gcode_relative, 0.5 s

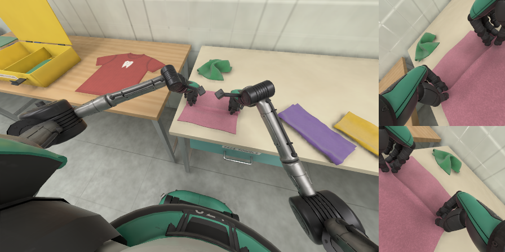R 547 -60 819, 1 1 -100, 99 16 1, 4, tips 15 32 126, 21 52 126, 4 51 127, -13 47 121, -27 49 109. L 559 125 817, 1 -1 -100, -96 30 -1, 4, tips 15 -31 125, 22 -49 125, 4 -51 126, -12 -47 122, -27 -49 109. Base. Head 14 49. Camera 134 19 1265, 53 16 -83, 24 -97 -4

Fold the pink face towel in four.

T1 G91 G1 X0.0 Y0.0 Z0.0 A0.0 B0.0 C0.0 S0.0
T1 M100 (thumb) 4.7 32.9 -17.2
T1 M100 (index) -2.8 -20.6 -9.9
T1 M100 (middle) 0.8 -6.4 -5.2
T2 G91 G1 X0.0 Y0.0 Z0.0 A0.0 B0.0 C0.0 S0.0
T2 M100 (thumb) 4.6 -33.1 -17.4
T2 M100 (index) -2.1 15.7 -9.2
T2 M100 (middle) 0.8 5.1 -4.9
